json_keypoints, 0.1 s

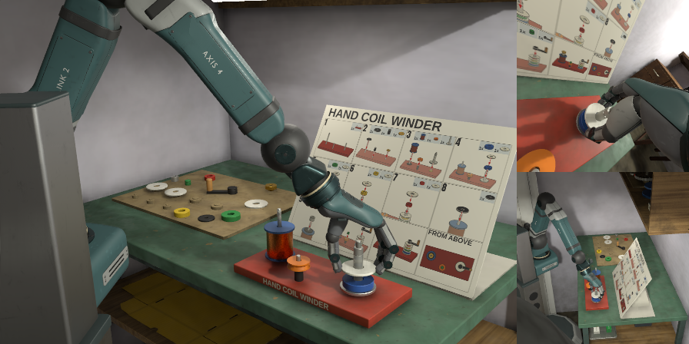R 115 -502 68, 0 -1 -100, 8 -100 1, 51, tips 17 13 125, 23 78 126, 6 79 125. Base. Camera -767 -462 495, 95 13 -29, 13 -99 -4
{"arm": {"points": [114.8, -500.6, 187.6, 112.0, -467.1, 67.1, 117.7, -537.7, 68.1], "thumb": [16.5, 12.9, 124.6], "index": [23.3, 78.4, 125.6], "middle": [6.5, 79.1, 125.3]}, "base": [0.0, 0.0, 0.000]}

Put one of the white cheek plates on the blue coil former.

{"arm": {"points": [114.8, -500.6, 171.5, 112.6, -474.7, 51.0, 117.1, -530.3, 51.9], "thumb": [16.5, 26.9, 122.6], "index": [22.3, 71.4, 124.6], "middle": [6.5, 73.1, 124.3]}}
